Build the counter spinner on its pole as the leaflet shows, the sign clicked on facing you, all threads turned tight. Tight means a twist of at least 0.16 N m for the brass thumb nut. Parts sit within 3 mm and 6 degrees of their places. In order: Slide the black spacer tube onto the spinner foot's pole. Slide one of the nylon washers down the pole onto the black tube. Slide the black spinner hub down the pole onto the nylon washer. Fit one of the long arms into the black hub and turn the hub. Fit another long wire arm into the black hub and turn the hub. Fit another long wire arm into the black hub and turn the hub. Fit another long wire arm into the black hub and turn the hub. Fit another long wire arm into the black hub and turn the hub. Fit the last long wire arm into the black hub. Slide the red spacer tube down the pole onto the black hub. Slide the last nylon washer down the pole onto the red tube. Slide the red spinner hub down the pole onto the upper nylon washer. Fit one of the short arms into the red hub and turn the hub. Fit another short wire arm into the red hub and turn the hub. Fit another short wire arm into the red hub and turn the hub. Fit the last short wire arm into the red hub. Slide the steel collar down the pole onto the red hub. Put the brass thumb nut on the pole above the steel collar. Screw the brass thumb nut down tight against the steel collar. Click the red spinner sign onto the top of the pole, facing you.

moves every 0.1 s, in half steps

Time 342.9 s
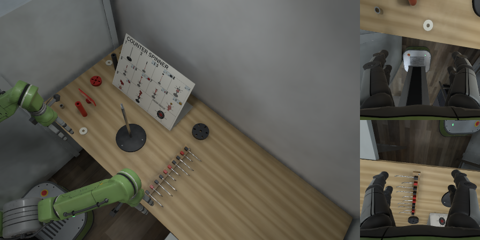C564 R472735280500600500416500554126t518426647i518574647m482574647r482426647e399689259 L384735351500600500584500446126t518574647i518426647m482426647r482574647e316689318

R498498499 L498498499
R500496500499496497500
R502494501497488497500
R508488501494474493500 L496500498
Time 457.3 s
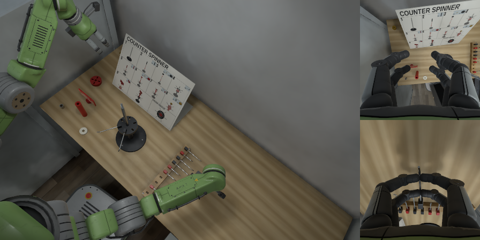C564 R542760298501600510435508425000t518493630i518507631m482507630r482493631e470692260 L433672411525594523567500426044t518530647i518470646m482470646r482530646e381656342

hold
L513502501500500500500
hold
hold
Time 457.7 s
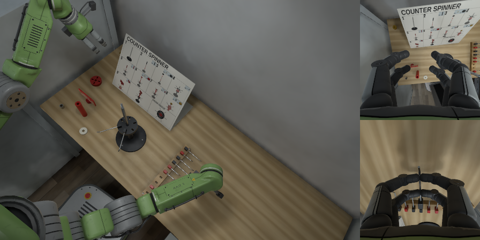C564 R541760298501600510435508425000t518493630i518507631m482507630r482493631e471691261 L431672411526594523567500426044t518530647i518470646m482470646r482530646e382656342

R499498497
hold
hold
hold
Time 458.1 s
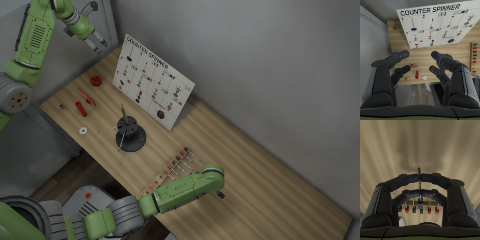C564 R542760297501600510435508425000t518493630i518507631m482507630r482493631e470692260 L432672411525594523567500426044t518530647i518470646m482470646r482530646e382656342

R489494506
R479490513501500503500
R460480523
R441470532502500505500
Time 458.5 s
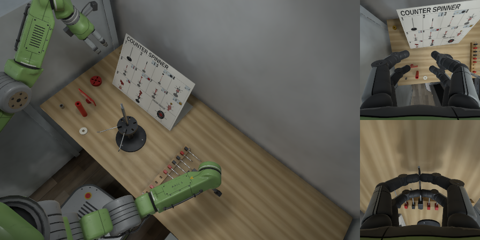C564 R538758300500599510435508425000t518493630i518507631m482507630r482493631e467692260 L433673411525594523567500426044t518530647i518470646m482470646r482530646e382656342

R422458542502500505500
R413452549502500505500
R408452551502500505500
R410454552
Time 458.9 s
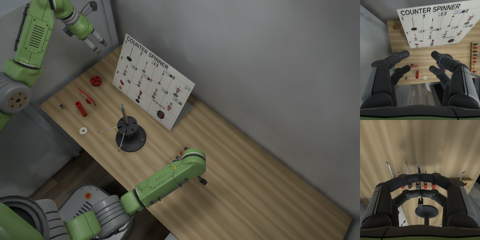C564 R520748310498599512434507425000t518493630i518507631m482507630r482493631e458692260 L432672411525594523567500426044t518530647i518470646m482470646r482530646e382656342

R413456555500500504500
R413456555498500504500
R412456557497500501500
R409456558494500498500i500482486m500483487r500517489
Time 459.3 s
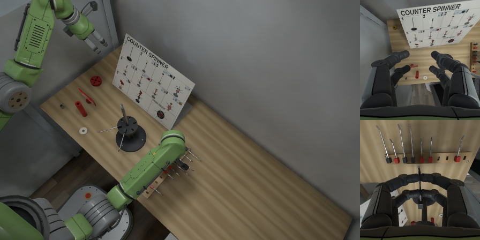C564 R502739322497599511434506425000t518493630i518507631m482507630r482493631e451690260 L433672411525594523567500426044t518530647i518470646m482470646r482530646e382656342

R409460558494500493500
R409464558492500493500
R419470556492502493500
R431476547495502491500
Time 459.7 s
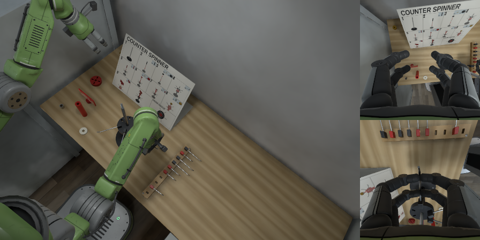C564 R484732334503600505434506425000t518493630i518507631m482507630r482493631e447688265 L432672411525594523567500426044t518530647i518470646m482470646r482530646e382656342

R451484534496500494500
R468492519497500497500
R485496509
R494498500
